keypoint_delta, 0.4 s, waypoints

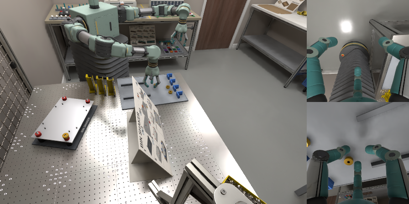R 29 712 921, 0 100 1, -82 -1 57, 37, tips 0 -27 147, 23 13 147, -23 13 146. L 246 589 1342, 1 100 0, 66 0 -75, 94, tips 0 55 146, 47 -27 147, -47 -27 147. Base. Camera 767, 4 69 72, 100 -6 0

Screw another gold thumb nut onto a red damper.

R533501541514500513491501487t500500500i500501500m499499500 L500500500496499501502499495i500500500m500500499 B500500500
